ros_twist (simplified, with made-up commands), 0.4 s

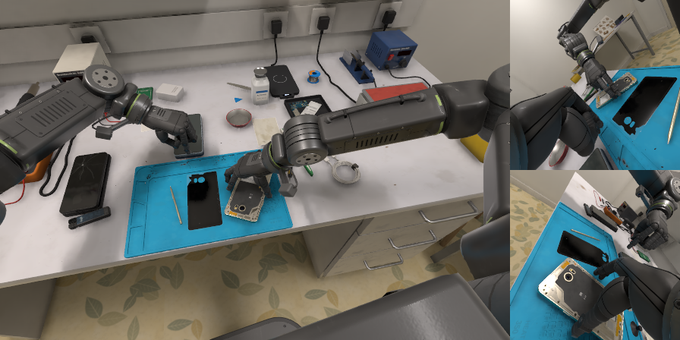R 427 -100 20, 0 1 -100, 56 83 1, 81, tips 12 -8 104, 20 86 105, 6 87 105, -9 35 48, -19 34 44. L 542 16 72, -11 -25 -96, 38 88 -27, 0, tips 17 -37 67, 15 -39 104, 5 -36 62, -8 -34 55, -18 -32 50. Base. Head -17 52. Camera 126 -22 497, 58 -18 -79, -29 -96 0

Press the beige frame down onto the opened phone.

right_twist: {linear: {x: 0.000, y: 0.000, z: 0.008}, angular: {x: 0.00, y: 0.00, z: 0.00}}
right_gripper: {position: 0.081}
right_thumb: {thumb_x: 0.000, thumb_y: 0.000, thumb_z: 0.000}
right_index: {index_x: 0.000, index_y: 0.000, index_z: 0.000}
right_middle: {middle_x: 0.000, middle_y: 0.000, middle_z: 0.000}
right_ring: {ring_x: 0.000, ring_y: -0.001, ring_z: 0.006}
right_little: {little_x: 0.002, little_y: 0.000, little_z: 0.005}
left_twist: {linear: {x: 0.000, y: 0.000, z: 0.000}, angular: {x: 0.00, y: 0.00, z: 0.00}}
left_gripper: {position: 0.000}
left_thumb: {thumb_x: 0.000, thumb_y: 0.000, thumb_z: 0.000}
left_index: {index_x: 0.000, index_y: 0.000, index_z: 0.000}
left_middle: {middle_x: 0.000, middle_y: 0.000, middle_z: 0.000}
left_ring: {ring_x: 0.000, ring_y: 0.000, ring_z: 0.000}
left_little: {little_x: 0.000, little_y: 0.000, little_z: 0.000}
cmd_vel: {linear: {x: 0.000, y: 0.000}, angular: {z: 0.000}}
head: {pan: 0.00, tilt: 0.00}
